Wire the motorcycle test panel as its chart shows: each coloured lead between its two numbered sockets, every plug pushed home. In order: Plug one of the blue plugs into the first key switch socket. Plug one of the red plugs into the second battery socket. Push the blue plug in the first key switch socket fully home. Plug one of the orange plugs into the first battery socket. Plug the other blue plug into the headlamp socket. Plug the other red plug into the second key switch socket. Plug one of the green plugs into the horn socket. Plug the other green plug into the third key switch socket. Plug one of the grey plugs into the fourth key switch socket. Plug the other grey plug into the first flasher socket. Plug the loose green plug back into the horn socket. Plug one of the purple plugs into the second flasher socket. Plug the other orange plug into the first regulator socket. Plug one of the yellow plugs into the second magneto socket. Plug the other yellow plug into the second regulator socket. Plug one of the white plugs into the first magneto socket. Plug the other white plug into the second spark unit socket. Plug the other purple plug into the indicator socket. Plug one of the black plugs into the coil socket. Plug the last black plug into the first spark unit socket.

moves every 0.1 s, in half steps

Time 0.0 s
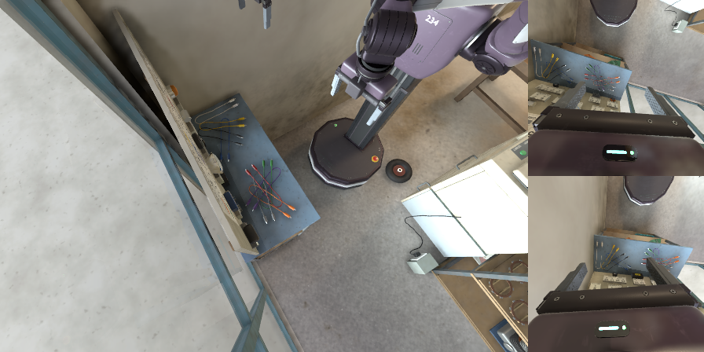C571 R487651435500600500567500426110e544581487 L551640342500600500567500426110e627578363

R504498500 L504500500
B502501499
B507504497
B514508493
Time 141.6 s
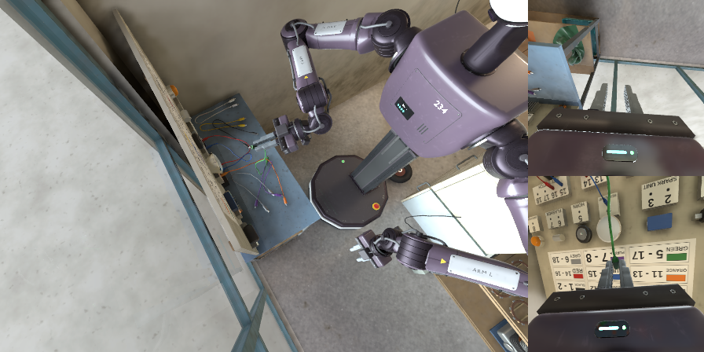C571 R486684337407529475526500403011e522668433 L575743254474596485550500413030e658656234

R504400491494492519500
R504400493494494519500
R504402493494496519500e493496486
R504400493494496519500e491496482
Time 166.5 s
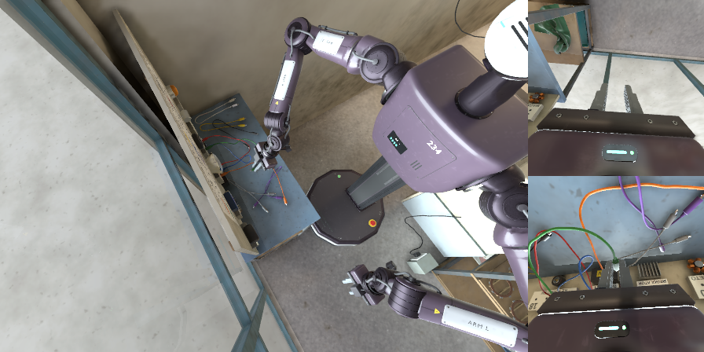C571 R481757347452585479541501409011e528661430 L565743227474596485550500413030e648656207

R538398553490488520500
R524402564492490521500
R507410577496490520500
R482428588502492519500
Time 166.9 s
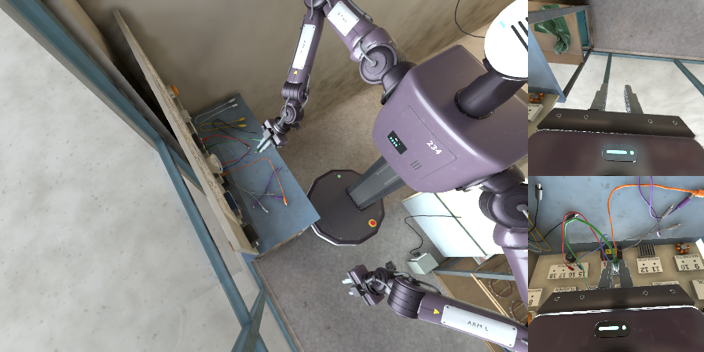C571 R487738358443577471547502412011e543637443 L565743227474596485550500413030e648656207

R458446596507494516500
R440464598510498512500
R429476598513500509500e529474506
R424488595517500507500
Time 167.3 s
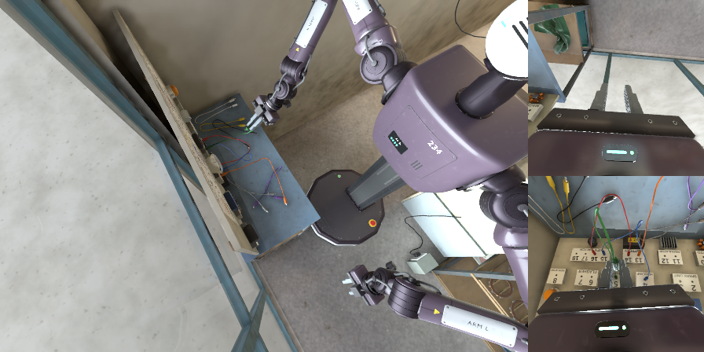C571 R475727382436573475549513414011e553625446 L565743227474596485550500413030e648656207

R421498588517500507500
R414518572520502504500
R406538552520504502500
R407558528521504498500
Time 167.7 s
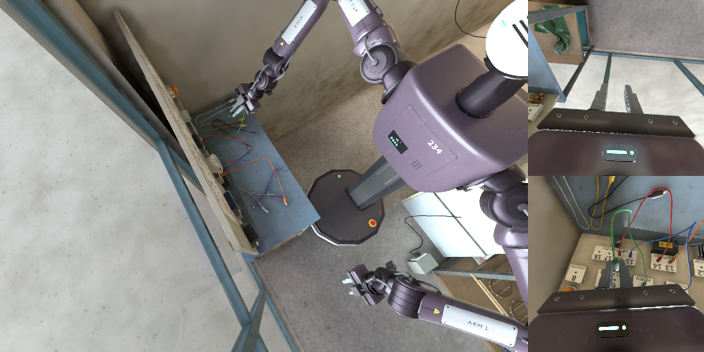C571 R455731398434573485548527417011e547631445 L565743227474596485550500413030e648656207

R408572510521506496500
R411576498519506496500
R416574493517506495500
R425562485513504496500
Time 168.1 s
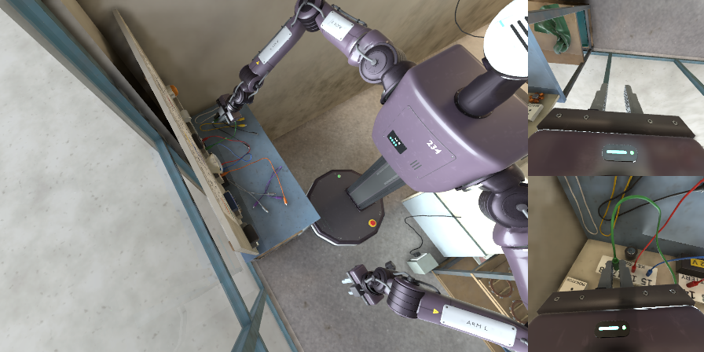C571 R435748399436577498546537419011e532651436 L565743227474596485550500413030e648656207

R439548478509502498500
R458532477
R473518480
R488506489
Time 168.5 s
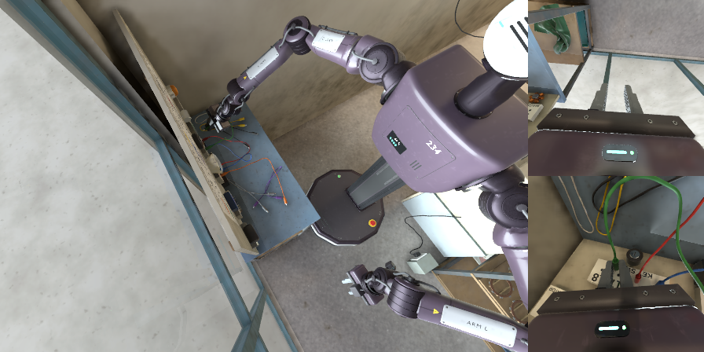C571 R424756395437578502546539420011e525663427 L565743227474596485550500413030e648656207

R499500496
hold
hold
hold
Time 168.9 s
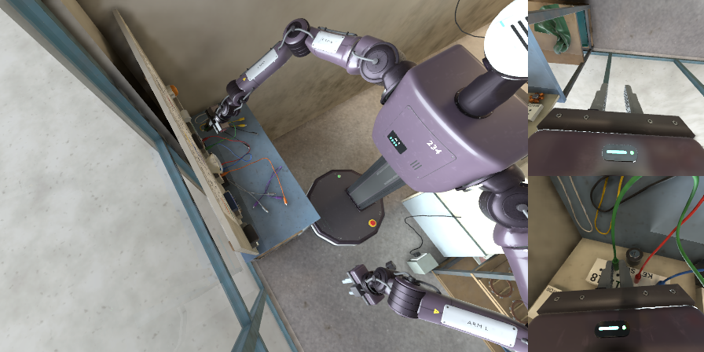C571 R424757395437578502546539420011e525663426 L565743227474596485550500413030e648656207

hold
R502496498
R503496496
hold
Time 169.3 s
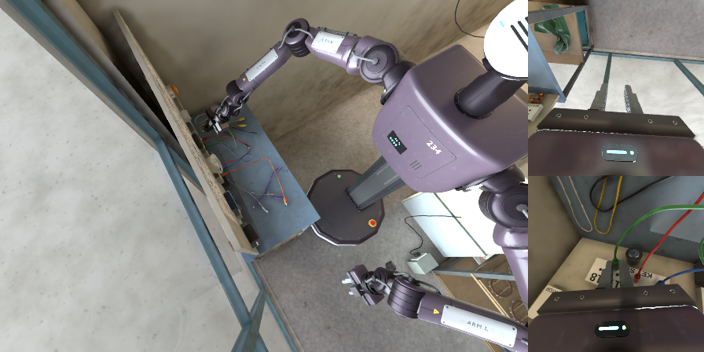C571 R423757395437578502546539420011e525663426 L565743227474596485550500413030e648656207

hold
hold
hold
R502498500
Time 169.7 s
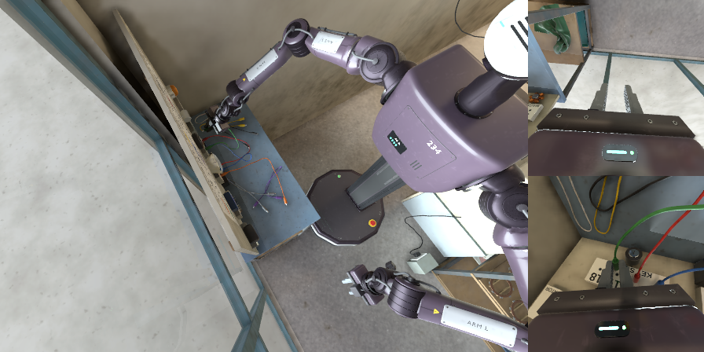C571 R423757394437578502546539420011e525663426 L565743227474596485550500413030e648656207

hold
hold
hold
hold
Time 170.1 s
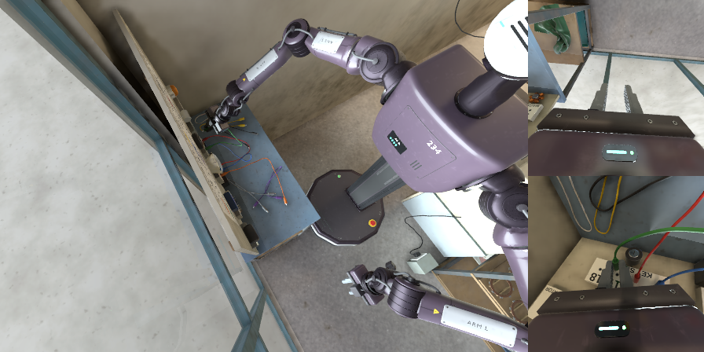C571 R423757394437578502546539420011e525663426 L565743227474596485550500413030e648656207

hold
hold
hold
hold
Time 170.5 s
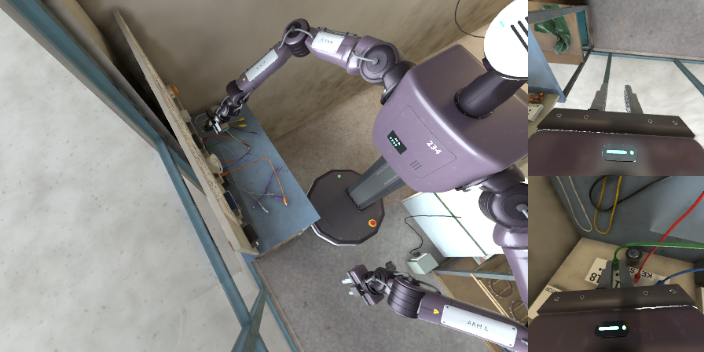C571 R423757394437578502546539420011e525663426 L565743227474596485550500413030e648656207

R493498496500500502500
R485498491
R482496488500500502500
R482496488
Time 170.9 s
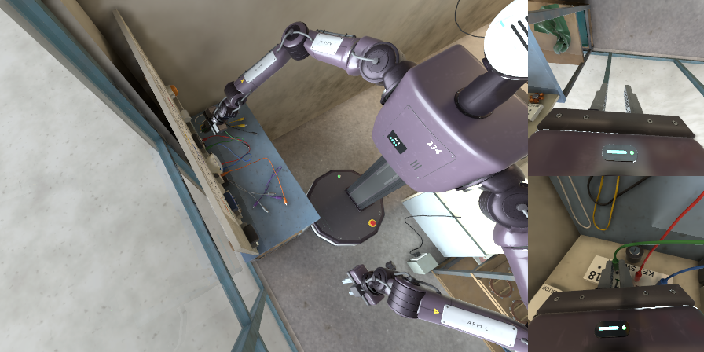C571 R420757393436577501546539420011e523665424 L565743227474596485550500413030e648656207

R484498491
R487498491
R489496492
R487494491
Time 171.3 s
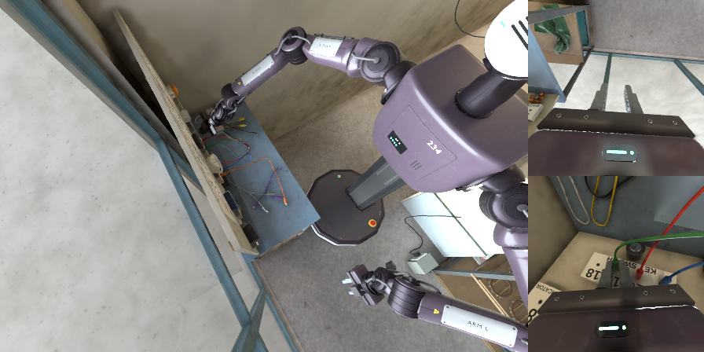C571 R418757391437578502546539420011e522666421 L565743227474595485550500413030e648656207

R484494489
R480494488
R478494486
R475492483
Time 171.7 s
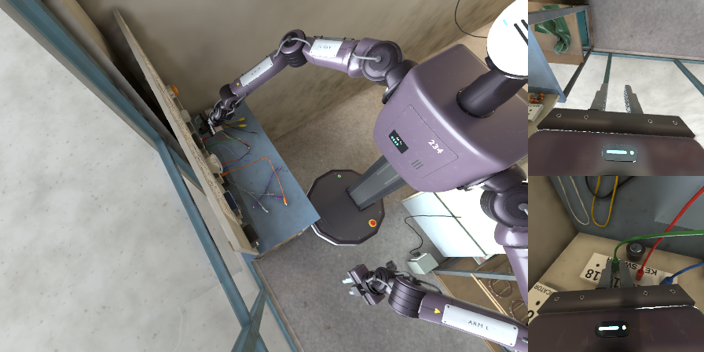C571 R417758391438579503546540421011e521668418 L565743227474595485549500413030e648656207

hold
hold
hold
hold
